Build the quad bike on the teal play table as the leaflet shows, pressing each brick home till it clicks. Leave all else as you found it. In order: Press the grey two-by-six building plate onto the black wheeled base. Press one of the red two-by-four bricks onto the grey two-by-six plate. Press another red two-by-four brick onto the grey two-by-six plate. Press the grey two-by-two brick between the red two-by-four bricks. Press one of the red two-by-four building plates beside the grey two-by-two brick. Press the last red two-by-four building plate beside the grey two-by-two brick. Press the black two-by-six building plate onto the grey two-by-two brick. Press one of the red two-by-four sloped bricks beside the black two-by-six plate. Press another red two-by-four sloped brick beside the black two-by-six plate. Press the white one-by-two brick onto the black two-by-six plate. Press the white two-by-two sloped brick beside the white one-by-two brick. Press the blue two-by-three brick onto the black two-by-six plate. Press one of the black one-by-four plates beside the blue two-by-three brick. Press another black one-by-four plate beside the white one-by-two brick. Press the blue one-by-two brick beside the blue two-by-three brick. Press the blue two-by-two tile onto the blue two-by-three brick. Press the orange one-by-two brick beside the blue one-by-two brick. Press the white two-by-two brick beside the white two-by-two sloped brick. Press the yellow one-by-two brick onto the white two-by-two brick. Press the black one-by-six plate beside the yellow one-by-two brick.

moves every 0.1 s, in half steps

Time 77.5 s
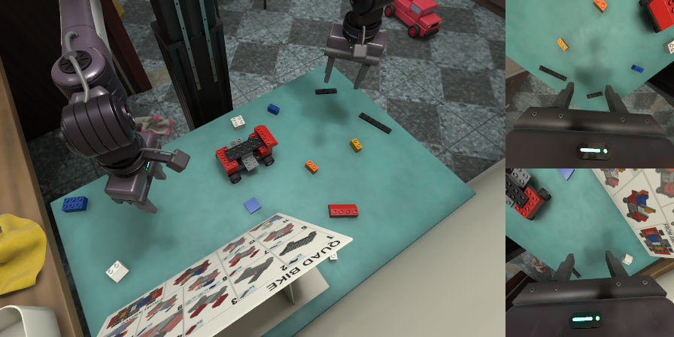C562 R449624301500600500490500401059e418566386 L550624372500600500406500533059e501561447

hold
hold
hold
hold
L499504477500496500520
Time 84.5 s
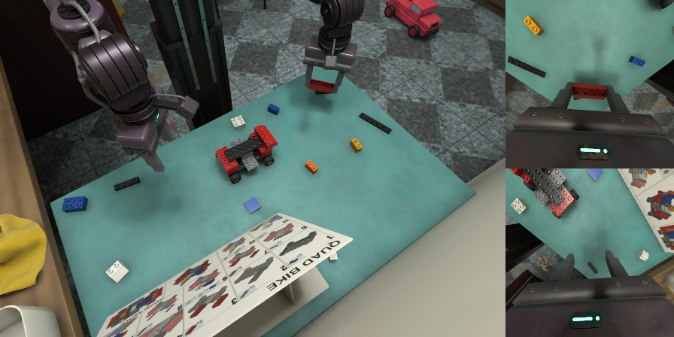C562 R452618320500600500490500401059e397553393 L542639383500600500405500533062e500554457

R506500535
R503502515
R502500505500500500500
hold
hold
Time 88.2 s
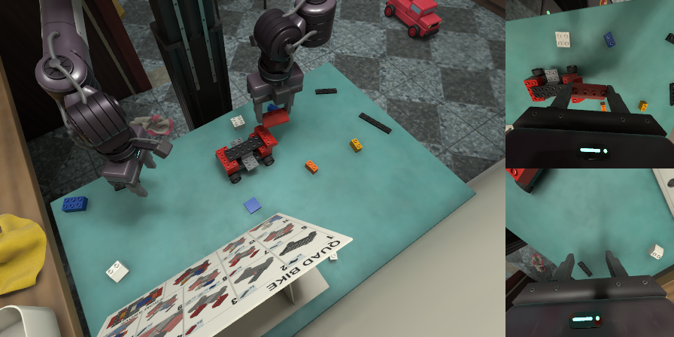C562 R437639316500600500490500401059e411557396 L508635356501600500596499527062e533571435

L466498475500568500500
L466498475502568501500
L466498475502568501500
L466498475499568502500e488508464
L468498476500570500500e495506472
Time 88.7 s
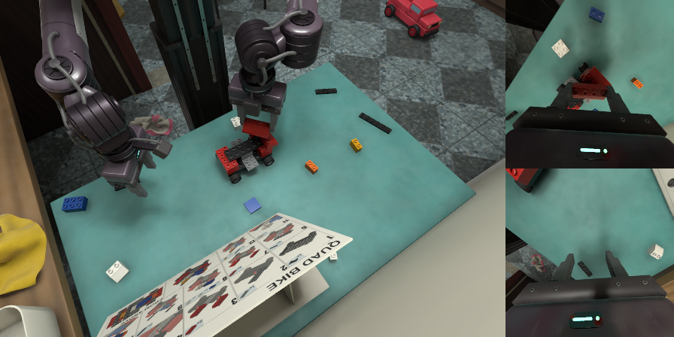C562 R437639316500600500490500401059e411557396 L498634348500600500593500462062e527574423

L467498478500570500500
L465498477499568502500
L461500472499562502500e492504455
L454504466500554500500e494502447
L445510459500534500500e503500431
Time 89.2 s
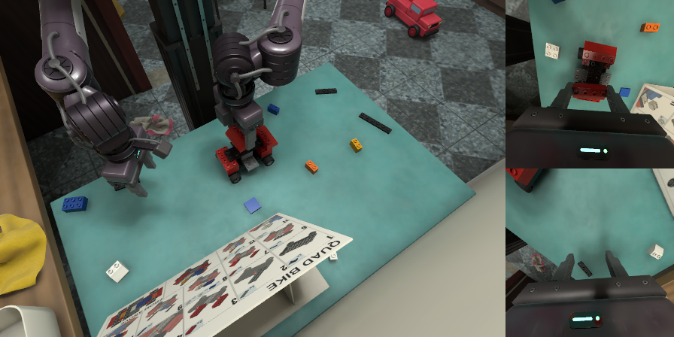C562 R437639316500600500490500401059e410557396 L488635341500600500554500416062e525575411

L441518454e512496418
L456526467e522492430
L479530484e529494454
L495522497e522496480
R502498505
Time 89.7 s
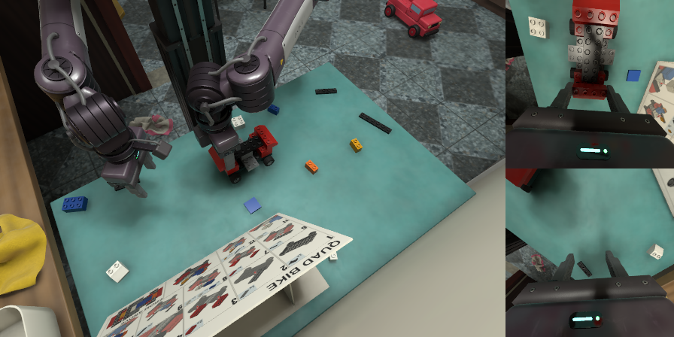C562 R437639316500600500490500401059e410557396 L478641333500600500549500413062e529574396

hold
hold
L499498502
hold
hold
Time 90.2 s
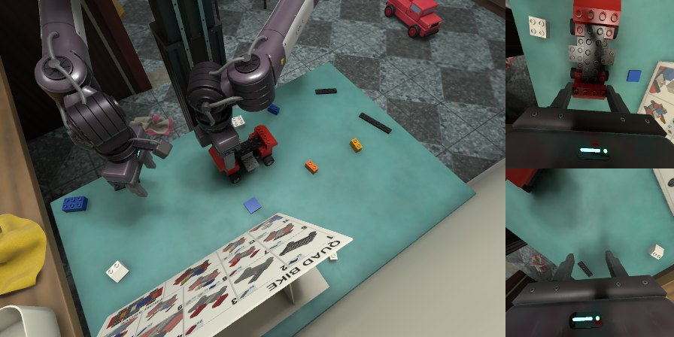C562 R437639316500600500490500401059e410557396 L478641333499600500550500413062e529574396

L500498504
hold
R501498503
hold
R501498503
L500500500498500499500
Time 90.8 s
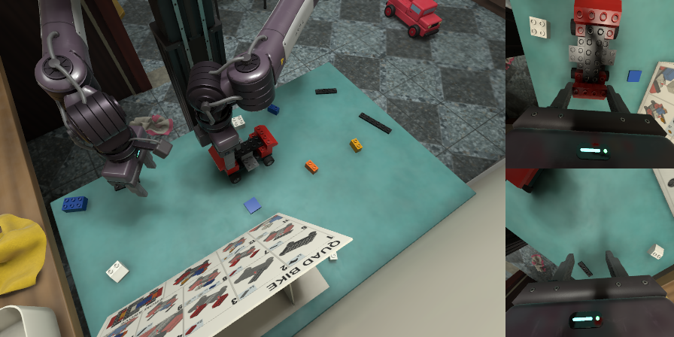C562 R437639316500600500490500401059e410556396 L478641333500600500550500413062e529574396

L500502500
L499506502
L499508502
L502506501
L503502504
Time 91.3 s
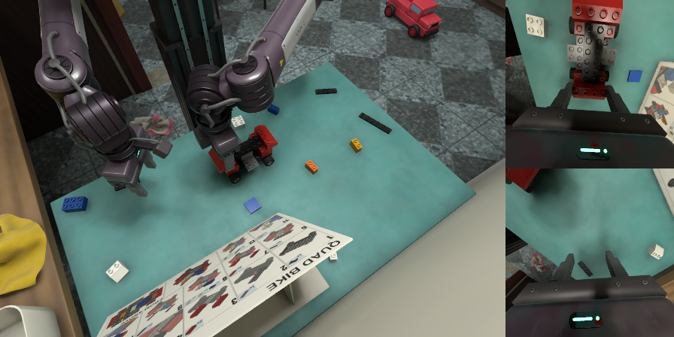C562 R437639316500600500490500401059e410556396 L478643333500600499550499413062e531573395

L502500505500502500500
hold
L501502503
L501504503
L501508503
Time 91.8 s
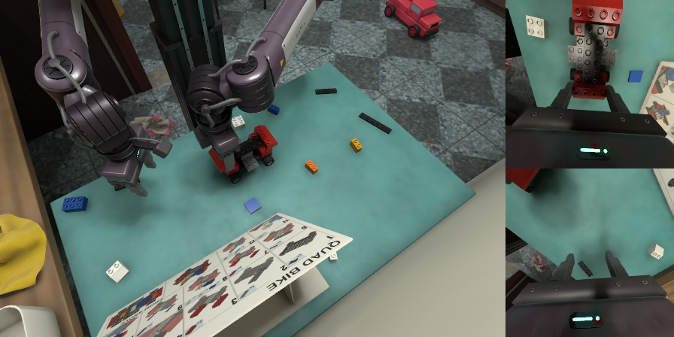C562 R437639316500600500490500401059e410556396 L478643333500600499549500413062e531573395

L501518503
L504524505
hold
L505514503
L501488498
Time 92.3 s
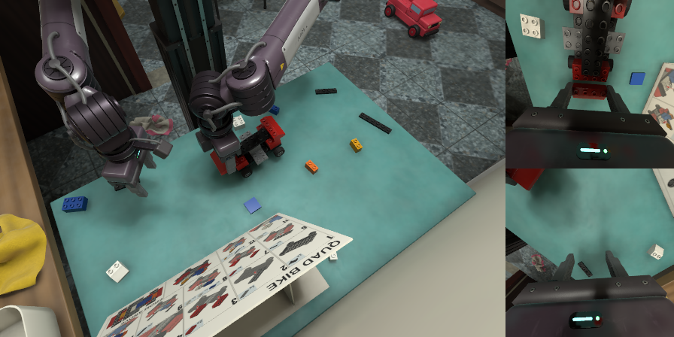C562 R437639316500600500490500401059e410557396 L479646333500600499549499413062e533573393

L498484504
hold
hold
hold
hold
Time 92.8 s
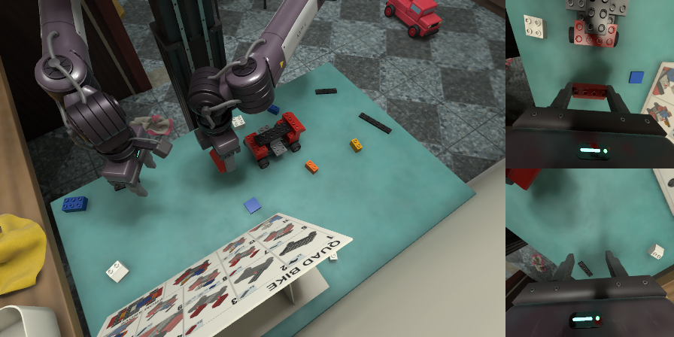C562 R437639316500600500490500401059e410556396 L478644333500600499549499413062e532573394

hold
L501498503
hold
hold
L501490503
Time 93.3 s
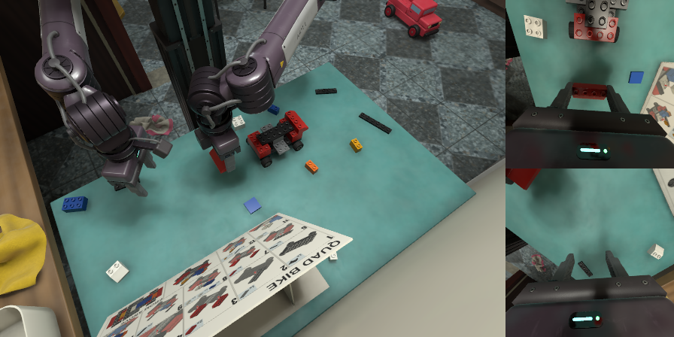C562 R437639316500600500490500401059e410556396 L478644333500600499549499413062e532573394

L501482503
L499484502
L499490502
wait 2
L501498503
hold
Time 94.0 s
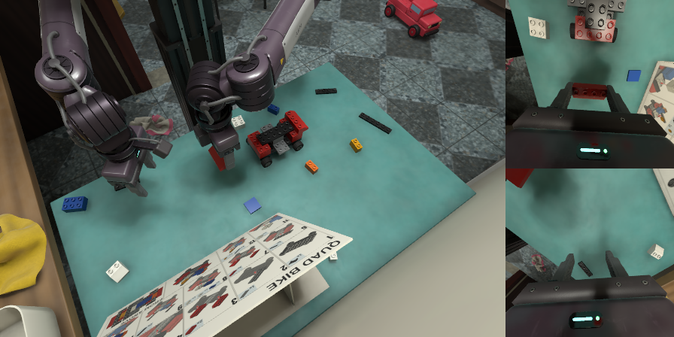C562 R437639316500600500490500401059e410556396 L478641333500600499549499413062e530574396

hold
Le509496482
L499500502e521490461
Le527484451
Le529480445
